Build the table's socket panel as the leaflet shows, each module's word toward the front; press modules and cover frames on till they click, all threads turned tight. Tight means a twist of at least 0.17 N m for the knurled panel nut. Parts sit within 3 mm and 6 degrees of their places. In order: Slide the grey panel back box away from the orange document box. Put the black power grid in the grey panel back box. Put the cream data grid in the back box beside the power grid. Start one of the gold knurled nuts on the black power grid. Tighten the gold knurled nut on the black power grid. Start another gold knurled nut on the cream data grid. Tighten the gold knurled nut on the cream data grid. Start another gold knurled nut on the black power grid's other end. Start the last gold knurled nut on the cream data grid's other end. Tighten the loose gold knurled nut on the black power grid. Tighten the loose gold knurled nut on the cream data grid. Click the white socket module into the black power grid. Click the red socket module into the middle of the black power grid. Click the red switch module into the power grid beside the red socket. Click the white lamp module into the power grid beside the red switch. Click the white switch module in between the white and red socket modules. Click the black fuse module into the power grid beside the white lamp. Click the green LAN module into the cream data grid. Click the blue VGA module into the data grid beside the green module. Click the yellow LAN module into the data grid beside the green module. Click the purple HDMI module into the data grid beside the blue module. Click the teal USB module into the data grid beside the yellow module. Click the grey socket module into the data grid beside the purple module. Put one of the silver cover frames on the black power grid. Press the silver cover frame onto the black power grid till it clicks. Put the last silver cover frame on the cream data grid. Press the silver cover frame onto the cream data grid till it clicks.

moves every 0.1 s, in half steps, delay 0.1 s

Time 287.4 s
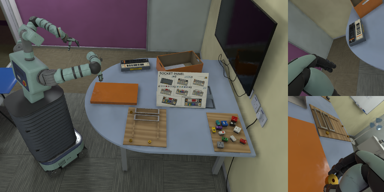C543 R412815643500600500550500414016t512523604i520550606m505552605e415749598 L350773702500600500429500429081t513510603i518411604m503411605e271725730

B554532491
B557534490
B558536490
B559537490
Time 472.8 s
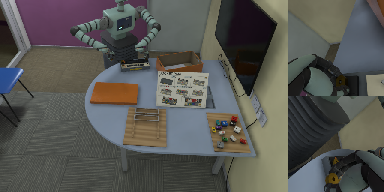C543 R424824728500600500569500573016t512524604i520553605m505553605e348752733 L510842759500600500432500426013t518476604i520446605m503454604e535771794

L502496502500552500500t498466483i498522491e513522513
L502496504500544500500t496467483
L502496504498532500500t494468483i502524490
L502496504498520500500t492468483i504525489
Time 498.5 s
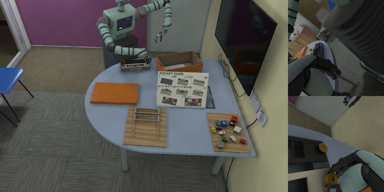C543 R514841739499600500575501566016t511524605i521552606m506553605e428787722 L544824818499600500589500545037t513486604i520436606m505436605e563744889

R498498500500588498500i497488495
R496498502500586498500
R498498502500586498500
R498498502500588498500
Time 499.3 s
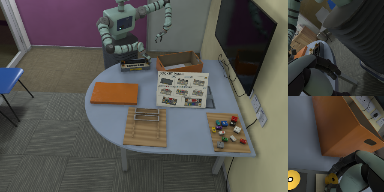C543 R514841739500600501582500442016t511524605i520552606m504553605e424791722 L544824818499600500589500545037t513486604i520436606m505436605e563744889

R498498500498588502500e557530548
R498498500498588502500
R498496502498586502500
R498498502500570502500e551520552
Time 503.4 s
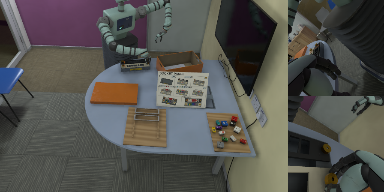C543 R514841739499600499563501578016t511524604i520553606m505552605e432784723 L544824818499600500589500545037t513486604i520436606m505436605e563744889

R498498502500590498500m500492496
R496498502500588498500
R496498504502586498500
R498498504502588498500
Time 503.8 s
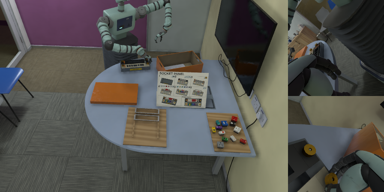C543 R514841739499600499597501522016t511524604i520553606m505552605e423779718 L544824818499600500589500545037t513486604i520436606m505436605e563744889

R498498502500590498500
R500496502498590498500t506519494
R500496502498588498500
R500496502498588498500
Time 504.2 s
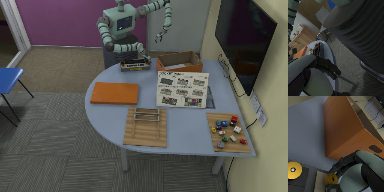C543 R514841739500600500586500450016t511524604i520553605m505552605e426786721 L544824818499600500589500545037t513486604i520436606m505436605e563744889

R500498502500590500500e555530536
R500498502500590500500
R500496502498590500500
R500496502498586502500
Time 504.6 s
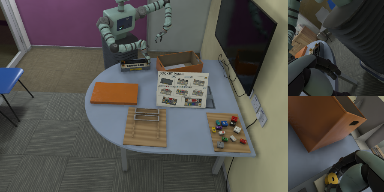C543 R514841739501600501536501407016t511524604i520553605m505552605e437793729 L544824818500600500589500545037t513486604i520436606m505436605e563744889

R500496502498570502500e552510546
R500496502498550500500
R500496502498528500500t506520493i498489496
hold
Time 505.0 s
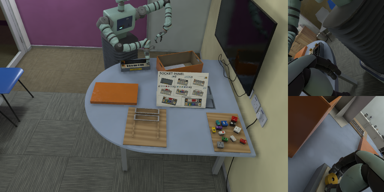C543 R514841739501600500499500400016t511524604i520553605m505552605e443794735 L544824818499600500589500545037t513486604i520436606m505436605e563744889

hold
R500496500500498500500t505515496i498491498m500494498
R500496500500496500500t502505499i500497499m500498499
R500496502498494500500t500499500i500501500m500501500
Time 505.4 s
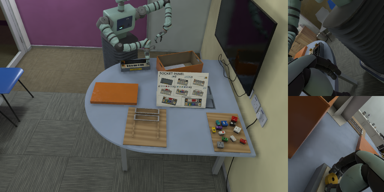C543 R514841739500600500498500400016t511524605i520553606m505553605e444794736 L544824818499600500589500545037t513486604i520436606m505436605e563744889

R500498502498490502500t500499500m500501500
R500498500500474502500t500498500i500502500m500502500
R498496500500454500500t500498500i500502500m500502500
R496496502500432500500t501495500i500506500m500505500
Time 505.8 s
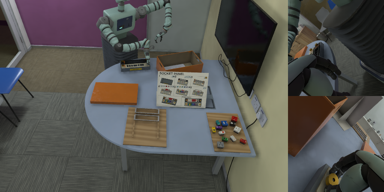C543 R515841739500600499513500401021t511522605i520555606m505555605e443794735 L545824818499600500589501545037t513486604i520436606m505436605e563744889

R496498502502412500500t501492500i500508500m500510500
R496498500502402500500t501494500m501508500e439468447
R496496500500400500500t501497500m501504500
R498496500502402500500
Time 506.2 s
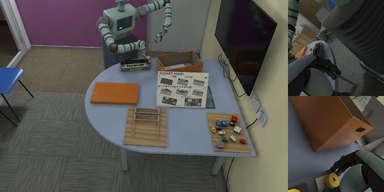C543 R514842739499600499572500430036t512515605i520563606m505564605e431790725 L544824818499600500589500545037t513486604i520436606m505436605e563744889

R498496500502400498500
R498496500502400498500
R496496500502402500500
R498494498502404500500
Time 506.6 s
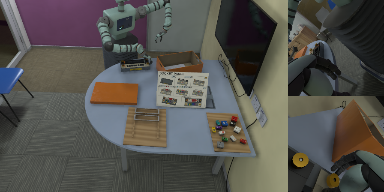C543 R514842740499600499600501498037t512515605i520564606m506564605e422782718 L544824818499600500589500545037t513486604i520436606m505436605e563744889

R500494496502406500500
R500494498502406500500
R498496502504402500500t500504500i500496500m500498500
R498496502504400500500t500507500i500494500m500495500
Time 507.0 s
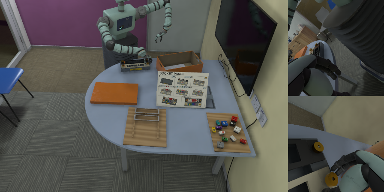C543 R514842739499600498576502565036t512515605i520564606m506564605e426779719 L544824818499600500589500545037t513486604i520436606m505436605e563744889

R498496504502404500500i500493500m500495500
R498496504502420500500t500505500i500493500m500495500
R498494504500440500500t500505500i500493500m500495500
R496494502500468502500t500505500i500493500m500495500
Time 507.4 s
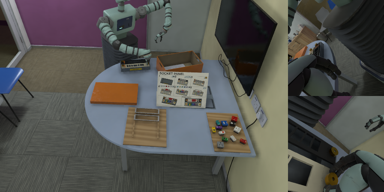C543 R514842739501600500516500599022t513521605i520554606m506557605e443783729 L545824818499600500589500545037t513486604i520436606m505436605e563744889

R496496502500492502500t500500499i500493500m500495500
R498496502498504500500i499498499m500495500
R498496500498508500500m500495500
R496498500500520500500t500504499i499494498m500499499
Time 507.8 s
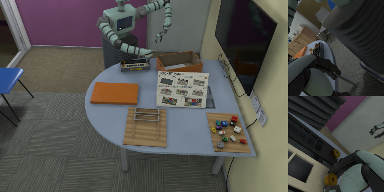C543 R514841739501600500515500599020t513520604i521553606m506553606e444782729 L544824818499600500589500545037t513486604i520436606m505436605e563744889

R496498500500538500500t501511498i499489498m499496498
R496496500500560500500t502518495i498487496m499493496e449498469
R496498500500578500500t503521494i497487496m499491496
R498498500500586500500t503520494
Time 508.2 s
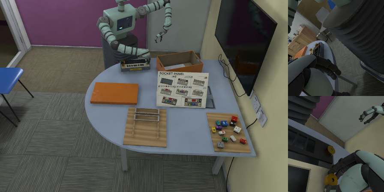C543 R514841739500600499548501588017t512522604i521550606m505552605e436782725 L544824818499600500589500545037t513486604i520436606m505436605e563744889

R498498498500590498500m500491496
R498498498500590498500i498487495
R496498500502588498500t503519494
R496498500502588498500
